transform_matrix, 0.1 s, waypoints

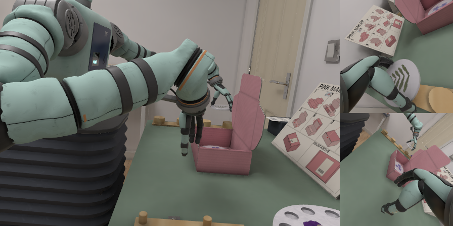R 374 -266 934, 3 7 -100, 34 94 7, 59, tips 12 3 105, 18 75 106, 4 76 106. L 564 361 904, 3 -2 -100, -71 70 -3, 81, tips 12 15 101, 19 -94 101, 4 -90 105. Base. Camera 324 -799 1117, 0 98 -21, 100 1 8
right matrix: -0.941 0.337 0.026 0.374 0.338 0.939 0.067 -0.266 -0.001 0.072 -0.997 0.934; gripper: 0.059; thumb: 0.012 0.003 0.105; index: 0.018 0.075 0.106; middle: 0.004 0.076 0.106
left matrix: -0.703 -0.710 0.032 0.564 -0.711 0.703 -0.017 0.361 -0.011 -0.035 -0.999 0.904; gripper: 0.081; thumb: 0.012 0.015 0.101; index: 0.019 -0.094 0.101; middle: 0.004 -0.090 0.105
base: 0.000 0.000 0.000

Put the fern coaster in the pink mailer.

right matrix: -0.941 0.337 0.026 0.374 0.338 0.939 0.067 -0.266 -0.002 0.072 -0.997 0.934; thumb: 0.013 0.003 0.105
left matrix: -0.823 -0.568 0.020 0.507 -0.568 0.822 -0.032 0.321 0.001 -0.038 -0.999 0.909; gripper: 0.079; thumb: 0.011 0.004 0.104; index: 0.017 -0.083 0.104; middle: 0.004 -0.078 0.106
base: 0.001 0.000 0.000
